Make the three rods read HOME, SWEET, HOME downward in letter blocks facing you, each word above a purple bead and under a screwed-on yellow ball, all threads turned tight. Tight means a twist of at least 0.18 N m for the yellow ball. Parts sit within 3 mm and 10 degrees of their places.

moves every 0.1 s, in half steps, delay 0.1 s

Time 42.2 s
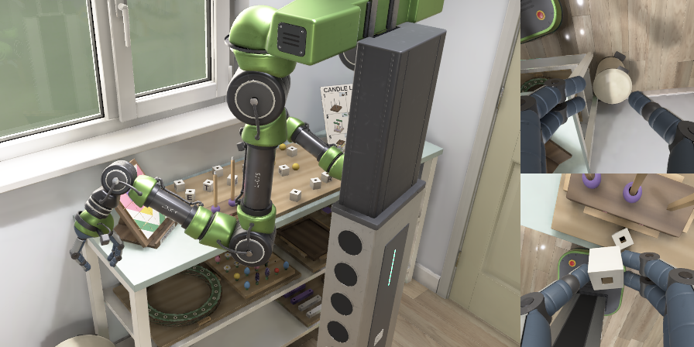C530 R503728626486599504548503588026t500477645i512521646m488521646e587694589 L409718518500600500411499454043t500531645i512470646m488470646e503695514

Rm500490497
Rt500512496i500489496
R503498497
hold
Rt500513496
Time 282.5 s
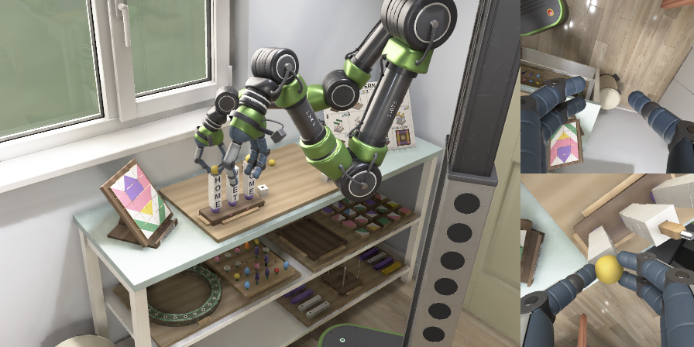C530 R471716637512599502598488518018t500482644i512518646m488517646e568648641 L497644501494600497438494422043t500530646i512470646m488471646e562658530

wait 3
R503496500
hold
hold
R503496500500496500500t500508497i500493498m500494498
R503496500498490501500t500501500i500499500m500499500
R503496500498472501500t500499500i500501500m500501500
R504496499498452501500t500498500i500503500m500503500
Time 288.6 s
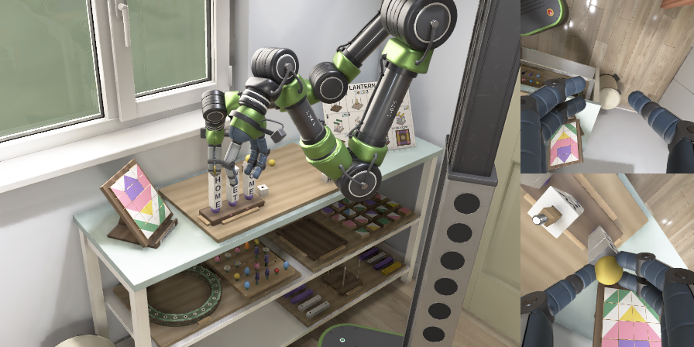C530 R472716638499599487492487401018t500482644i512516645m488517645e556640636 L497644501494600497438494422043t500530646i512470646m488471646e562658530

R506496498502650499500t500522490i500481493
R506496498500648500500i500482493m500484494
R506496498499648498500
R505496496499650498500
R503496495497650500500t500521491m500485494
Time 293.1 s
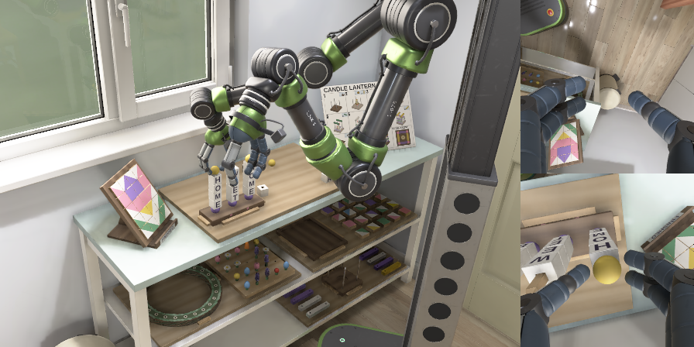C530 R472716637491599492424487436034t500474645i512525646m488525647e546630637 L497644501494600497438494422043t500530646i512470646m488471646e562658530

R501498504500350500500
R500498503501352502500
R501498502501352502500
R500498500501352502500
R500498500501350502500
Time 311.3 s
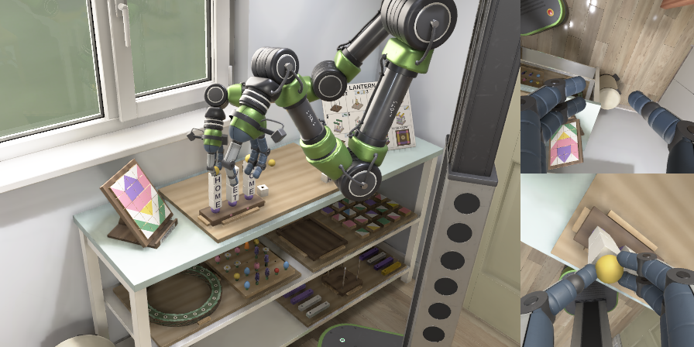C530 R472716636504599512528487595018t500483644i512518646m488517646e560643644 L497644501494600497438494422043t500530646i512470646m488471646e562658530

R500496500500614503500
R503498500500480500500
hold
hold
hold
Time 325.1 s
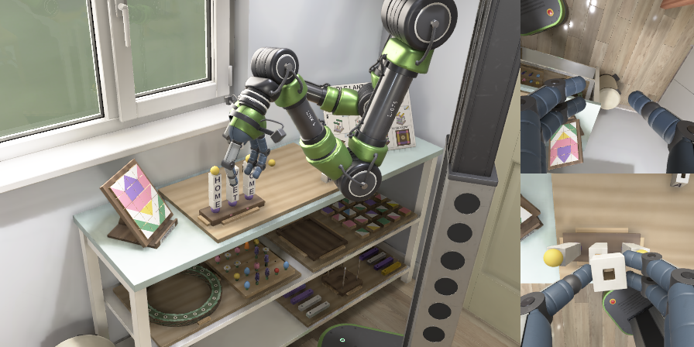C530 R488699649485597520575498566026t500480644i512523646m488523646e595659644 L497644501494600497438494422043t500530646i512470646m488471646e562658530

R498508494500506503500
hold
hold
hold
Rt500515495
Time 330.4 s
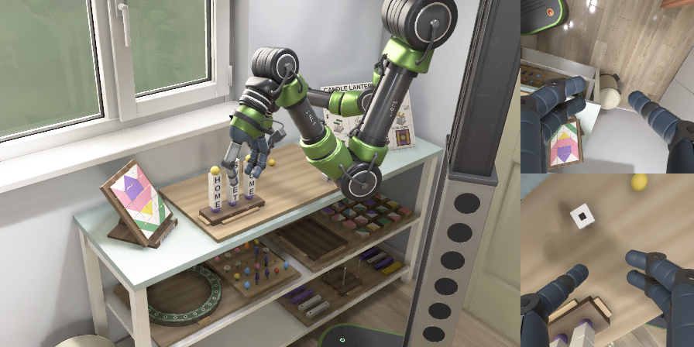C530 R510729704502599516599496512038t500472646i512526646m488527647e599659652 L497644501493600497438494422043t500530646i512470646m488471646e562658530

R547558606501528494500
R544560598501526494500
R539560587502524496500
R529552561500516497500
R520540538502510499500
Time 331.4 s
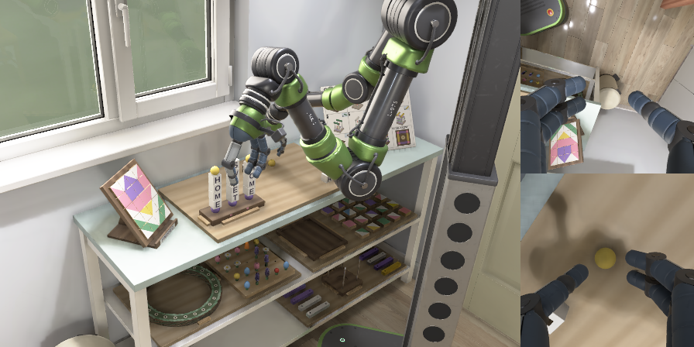C530 R522748732511598514599491488038t500472646i512526646m488527647e590654667 L497644502493600497438494422043t500530646i512470646m488471646e562658530

hold
hold
R500498497
hold
R500498497
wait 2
R502510499
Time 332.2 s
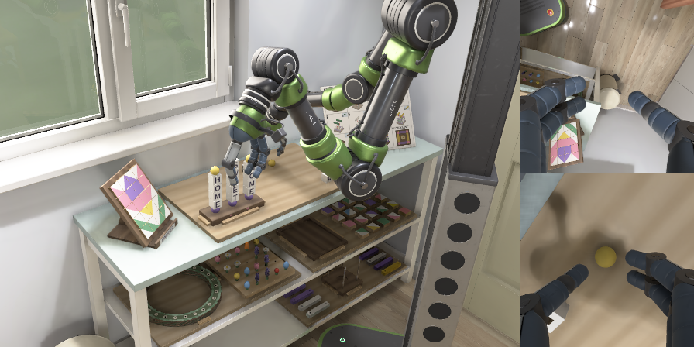C530 R522748731511598514599491488038t500472646i512526646m488527647e590654667 L497644502493600497438494422043t500530646i512470646m488471646e562658530

R502522499
R502536499
R502540499
R503540500
R503534500
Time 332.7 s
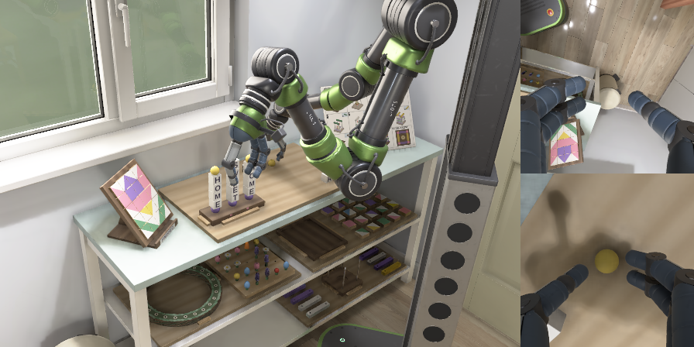C530 R522754731511598514599491488038t500472646i512526646m488527647e587652669 L497644502493600497438494422043t500530646i512470646m488471646e562658530

R503524500
R502516499
hold
hold
hold
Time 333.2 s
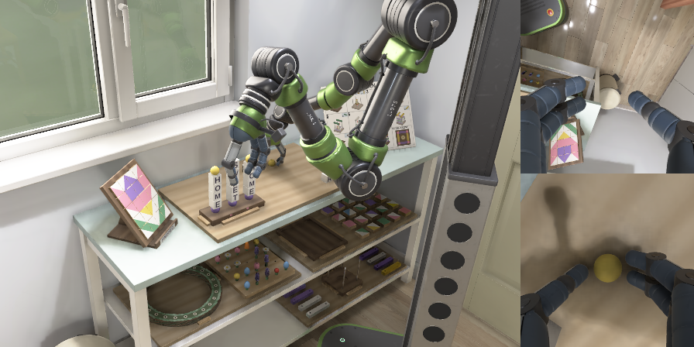C530 R522759731511598514599491488038t500472646i512526646m488527647e583650673 L497644502493600497438494422043t500530646i512470646m488471646e562658530

Rt500505500i500496500m500495500
R500500500500502500500t500506500
Rt500506500i500496501m500495500
Rt500506500i500496501m500494500
R503500497t500505500i500495500m500495500
Rt500502499i500498499m500499499
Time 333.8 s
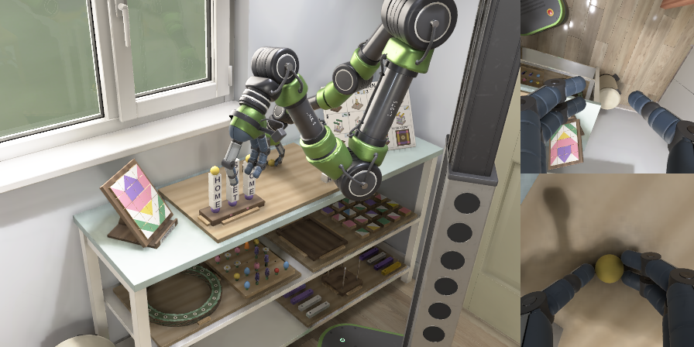C530 R521759731511598514599491487025t500479646i512522647m488521647e582649674 L497644502494600497438494422043t500530646i512470646m488471646e562658530

Rt500508497i500494498m500494498
R504498499t500514494i500490496m500490496
R503494500t500519492i500485495m500485495
R502490499t500519491i500483494m500484494
R499478496500498500500t500516494i500485495m500486496
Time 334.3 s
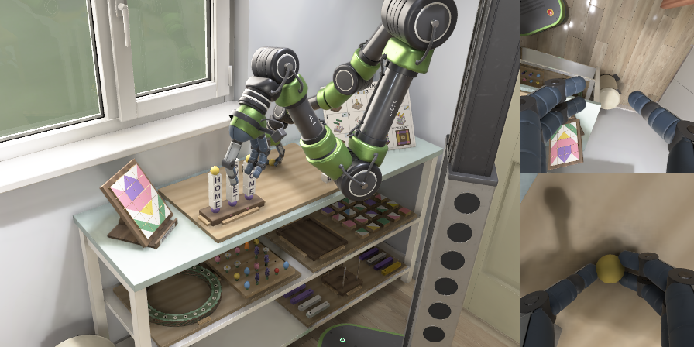C530 R522759731511598514599491487019t500483644i512520646m488518646e583649674 L497644502493600497438494422043t500530646i512470646m488471646e562658530

R497464490500494500500t500512496i500488496m500489497
R489442470498486501500
R483424447498478501500
R470414422498468501500t500512496i500489497m500490497
R463414404498460501500t500513495i500488496m500489496
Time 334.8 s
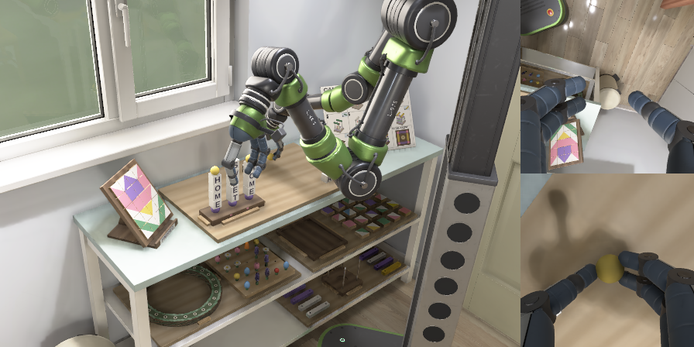C530 R519748726509599515600492496019t500483644i512519646m488518646e589654666 L497644502494600497438494422043t500530646i512470646m488471646e562658530

R457416396497456500500t500515495i500487496m500488496
R456420392497454500500t500516493i500486495m500487495
R454420393497454500500t500515494
R456422392498452501500t500514495i500487496m500488496
R456422392498452501500
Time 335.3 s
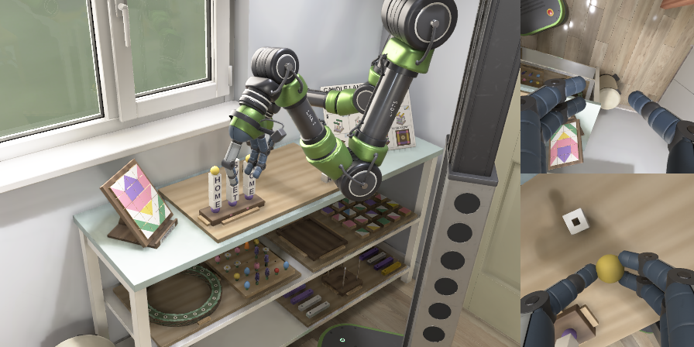C530 R510731703504599516596492528018t500483644i512519646m488518646e596658655 L497644501494600497438494422043t500530646i512470646m488471646e562658530

R456422392498454501500
R456422392500454500500
R454422393500454500500t500513495i500488496m500490496
R453424391500456500500t500512495i500489496
R453426391500458500500t500512496
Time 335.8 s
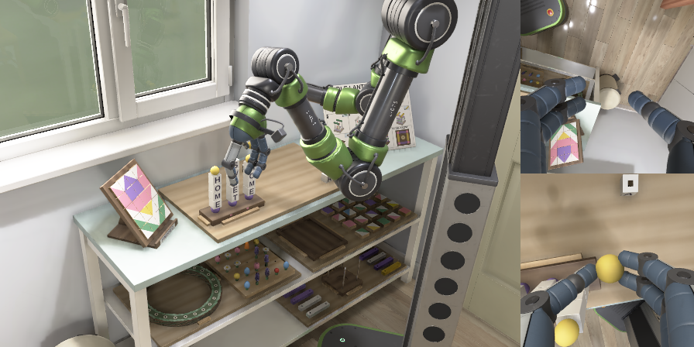C530 R500714680498599517580492559019t500483645i512519646m488518646e596659650 L497644501493600497438494422043t500530646i512470646m488471646e562658530

R455432387500464500500
R454438386502470499500
R455452390500478500500
R458466400500484500500t500508497i500492498m500493498
R471486426500490500500
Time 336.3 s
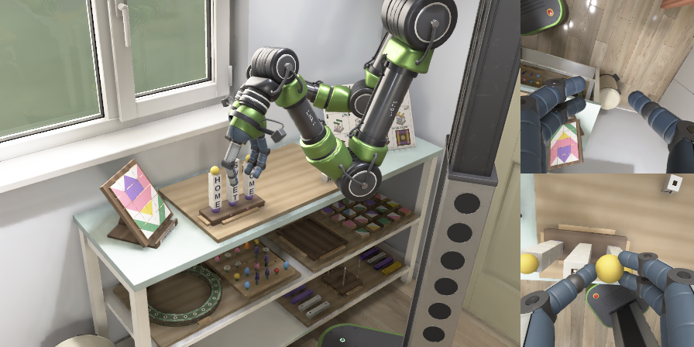C530 R489701656494598517564490577019t500482645i512519646m488518646e589657647 L497644501494600497438494422043t500530646i512470646m488471646e562658530

R481500451500492500500
R492506478t500509497
hold
hold
hold
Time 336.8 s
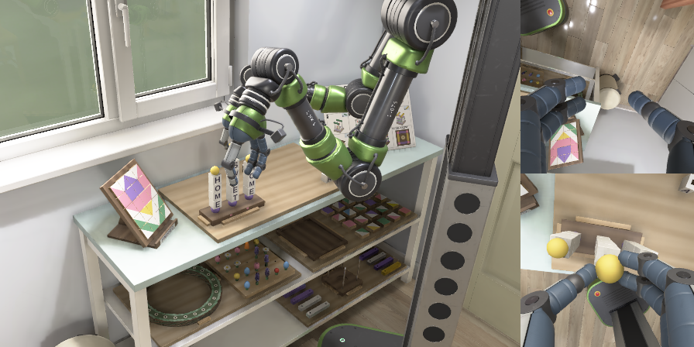C530 R486701647494598517560490579019t500482645i512519647m488518646e585656645 L497644501494600497438494422043t500530646i512470646m488471646e562658530

hold
R503498500
hold
hold
R504498502
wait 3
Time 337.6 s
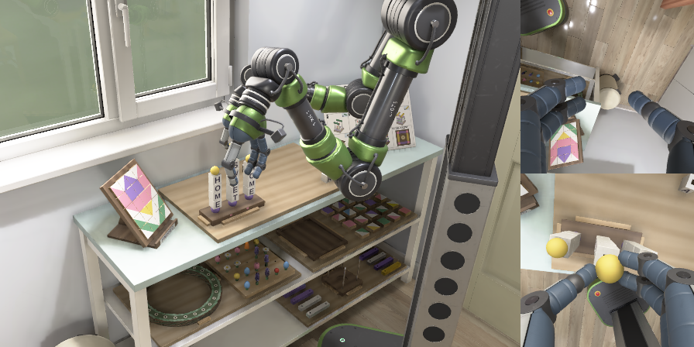C530 R486700647493598517560490579019t500482645i512519647m488518646e586656645 L497644501494600497438494422043t500530646i512470646m488471646e562658530

hold
R503502500
R503506500
R504510499
R504512499
R504512499
R504512502
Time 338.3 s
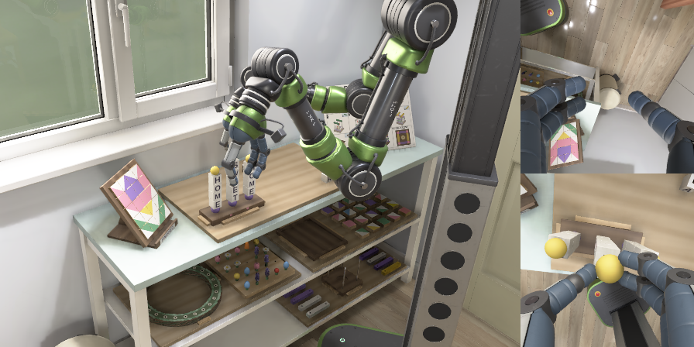C530 R486702647493598517560490579019t500482645i512519647m488518646e586656645 L497644501494600497438494422043t500530646i512470646m488471646e562658530

R503512500
R501510502
R501510502
R503510500
R503512500
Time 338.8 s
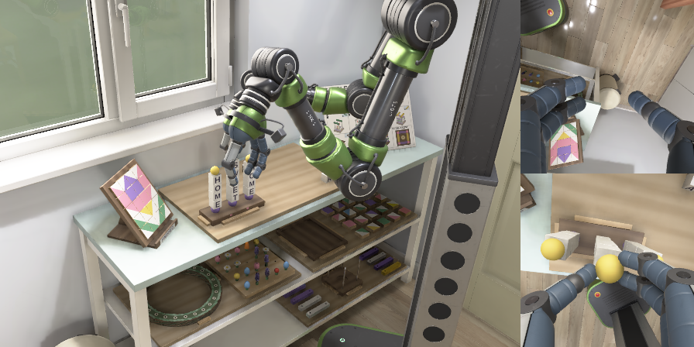C530 R486705647493598517560490579019t500482645i512519647m488518646e586656645 L497644501494600497438494422043t500530646i512470646m488471646e562658530

R503512500
R503510500
R503508500
R503506500
hold
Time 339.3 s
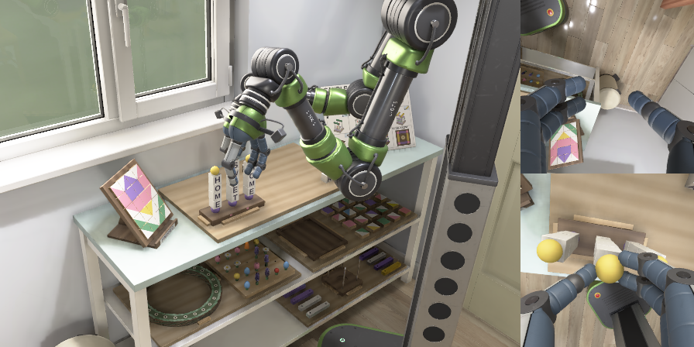C530 R486707647493598517560490579019t500482645i512519647m488518646e587656645 L497644501494600497438494422043t500530646i512470646m488471646e562658530

hold
Rt500506498i500494498m500495499 L503500516498496507500
R501500502500498500500t500502499i500498499m500498499 L502506534496488514500
R501498502t500499500i500501500m500501500 L501516568496478524500
R504496502t500498500i500502500m500502500 L500528595499468534500
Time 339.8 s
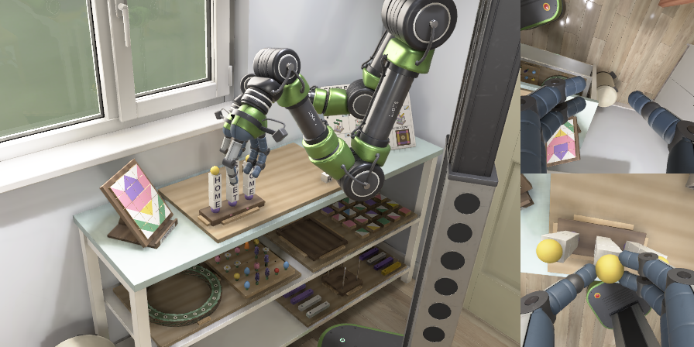C530 R486708647493598517560490580021t500482645i512520646m488518646e587656645 L497645504489599496442490419043t500530646i512470646m488471646e564658531

R505488503t500497500i500503500m500503500 L501540618505462547500
R511476504t500496500i500504500m500504500 L501546628511460558500
R526464507497500500500t500489500i500508500m500509500 L502548630523458566500
R550456511496498498500 L501548625537454571500
R576460518493494498500t500493500 L499546617555450568500
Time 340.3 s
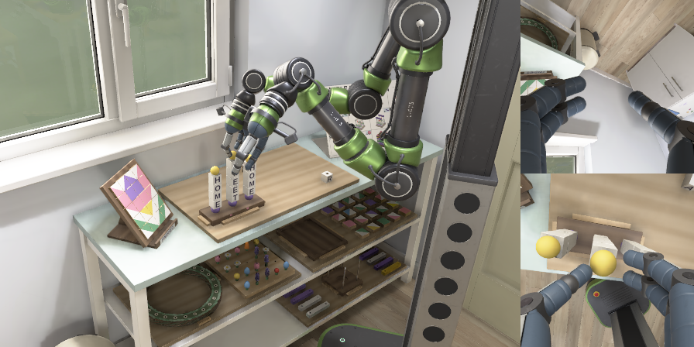C530 R488704648493598516559491580035t500474645i512526647m488525646e588657645 L495653530454589494473480406043t500530646i512470646m488471646e589661535

R599470523492490496500t500498500m500503500 L499544607569446560500
R612480527491488495500 L497540598582444544500
R619484529491486492500 L496538593589444531500
R620486531491486492500 L496536591596446517500
R620488531489486493500 L496536591597450506500
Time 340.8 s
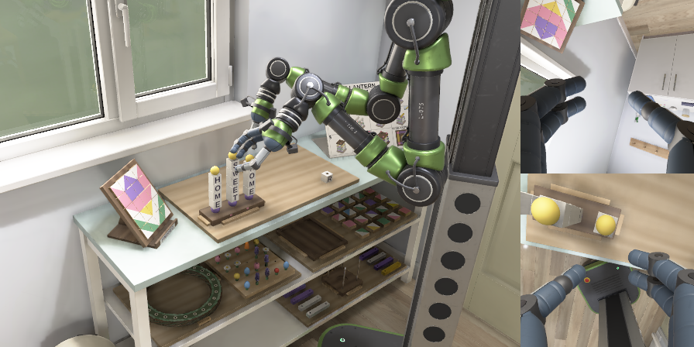C530 R510698653495599510553494585043t500469645i512529647m488529646e603660645 L494662553424564509514529405043t500530646i512470646m488471646e602659527

R622488530489488493500 L495534589600452493500
R621490528491488495500 L495534589600454483500
R610498524491488495500 L495534589598454475500
R593506522493490495500 L495534592594452467500
R565514514495492497500 L493534593590452458500
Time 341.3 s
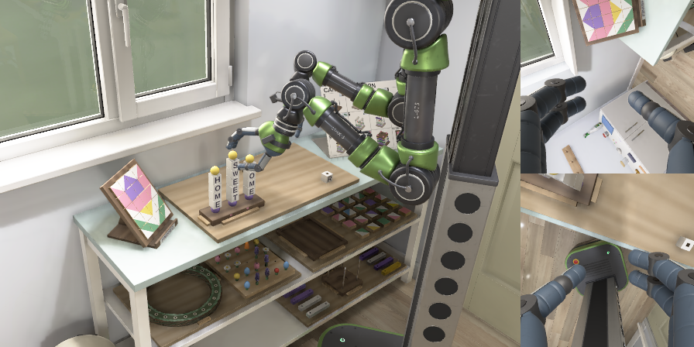C530 R535696659498600502544499590043t500469645i512529647m488529646e619661641 L492670573422557524545579458043t500530646i512470646m488471646e598660529

R540514508497496497500 L492532594587450452500
R521512504 L490532593581448444500
L490530593575444439500
L490530593562440434500
L490528593551436430500
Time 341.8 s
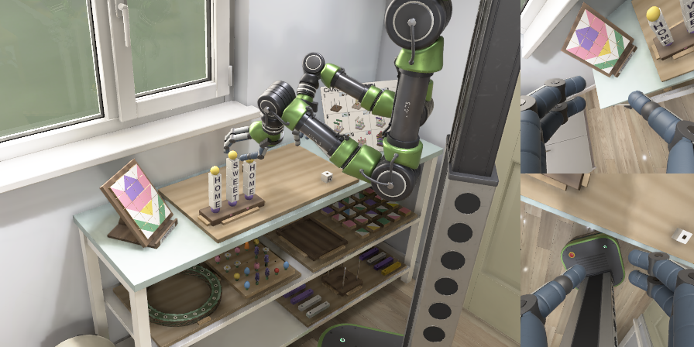C530 R542699661500600500542500591043t500469645i512529647m488529646e625660637 L490678593433567532575560529043t500530646i512470646m488471646e588661535

L489528591538432426500
L491526590527428422500
L489526588512422423500
L489526588502418426500
L491528590491414432500
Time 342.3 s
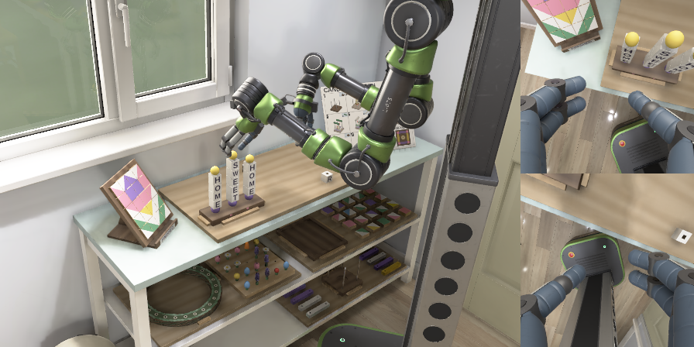C530 R542699661500600500542500591043t500469645i512529647m488529646e625660637 L489685613463591521563508577043t500530646i512470646m488471646e571659544

L492528589486412439500
L495530592478408448500
L493532593476404458500
L493534599476400470500
L493538599478398482500
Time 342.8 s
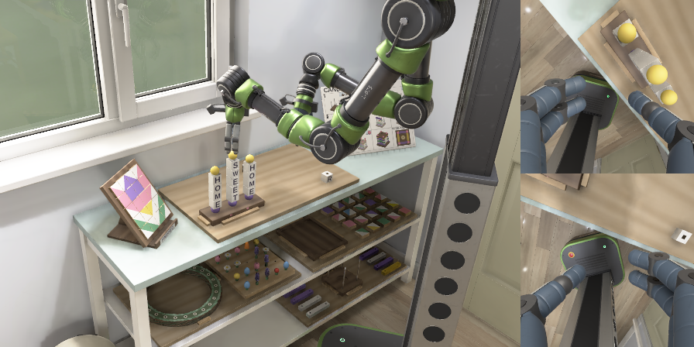C530 R542699661500600500542500591043t500469645i512529647m488529646e625660637 L487692632499600495502505600043t500530646i512470646m488471646e554652561

L495550589483408495500
L497562572490426503500
L500564544495452507500
L501554520498474504500
L501532504
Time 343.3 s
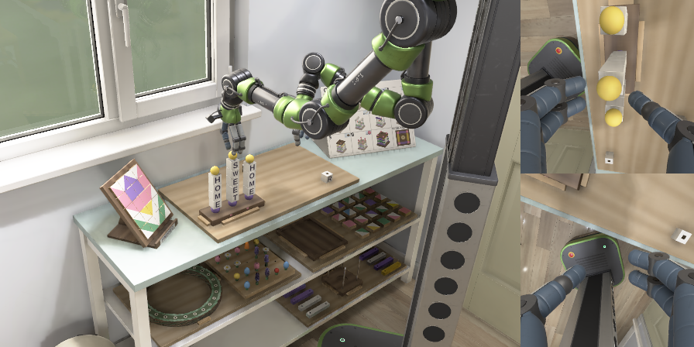C530 R542699662500600500542500591043t500469645i512529647m488529646e625660637 L486704649509599486448516584043t500530646i512470646m488471646e548643577

L500516497501496502500
hold
L502500496
hold
hold
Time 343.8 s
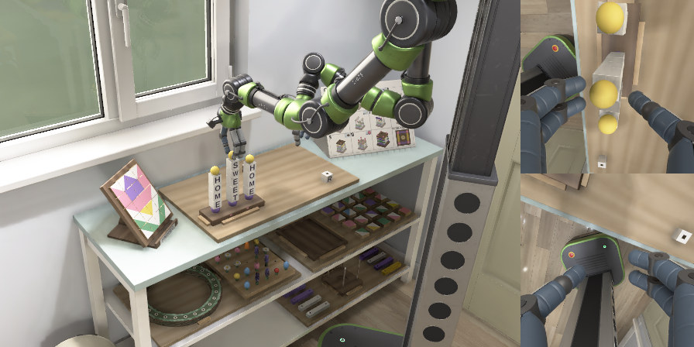C530 R542699661500600500542500591043t500469645i512529647m488529646e625660637 L486707649509599487446516582043t500530646i512470646m488471646e548642578

hold
R500498497 L502498496
R499500496
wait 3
L502498496500504500500t500495500i500504500m500504500
L502498496500510500500t500488500i500512500m500512500
